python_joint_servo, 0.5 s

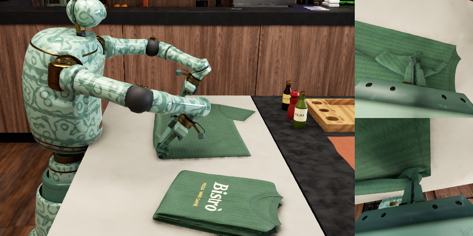R joints 94 29 -104 77 -106 124 1, 440 -183 40, -65 -1 -76, 3 -100 -1, 4. L joints 96 40 -100 73 155 -129 82, 483 285 58, -54 -2 -84, -4 100 0, 4. Torso joints 256. Base. Camera 542 -1663 728, -3 93 -36, 100 3 0
right.servo_j([1.643, 0.501, -1.818, 1.338, -1.856, 2.171, 0.025])
right.gripper.move(0.004)
left.servo_j([1.671, 0.691, -1.747, 1.271, 2.710, -2.256, 1.433])
left.gripper.move(0.004)
torso.move(0.256)
base.move(0.000, 0.000, 0.000)

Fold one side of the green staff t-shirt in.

right.servo_j([1.648, 0.478, -1.830, 1.289, -1.856, 2.182, -0.011])
right.gripper.move(0.001)
left.servo_j([1.661, 0.662, -1.726, 1.205, 2.675, -2.250, 1.394])
left.gripper.move(0.002)
